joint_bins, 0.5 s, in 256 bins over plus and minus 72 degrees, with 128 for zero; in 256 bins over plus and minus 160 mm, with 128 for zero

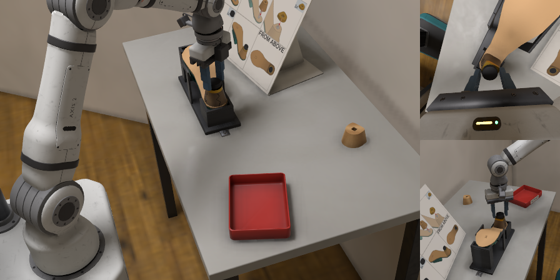R joints -34 24 96 0 60 89, 506 297 128, 0 0 -100, 83 56 0, 43. Torso joints 407. Camera 196 -874 957, 18 74 -65, 95 -30 -9

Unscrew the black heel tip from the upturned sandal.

128 128 128 128 128 216 101 128
